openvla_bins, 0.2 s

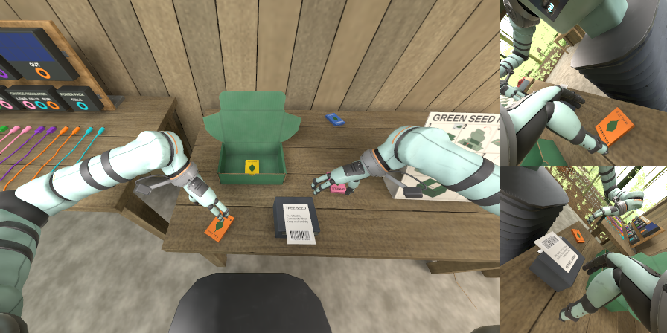R 229 70 468, 0 60 80, -100 -6 5, 76, tips 13 -5 104, 17 84 105, 3 83 105. L -111 118 455, -1 61 79, -88 -39 29, 76, tips 13 5 105, 18 -83 105, 4 -84 105. Base. Head 0 44. Camera 558, 0 -60 -80

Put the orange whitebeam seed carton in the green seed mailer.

128 128 128 128 128 128 239 128 128 128 128 128 128 128 128 128 137 148 148 128 131 131 241 128 128 128 128 128 128 128 128 128 128 128 128 128 128
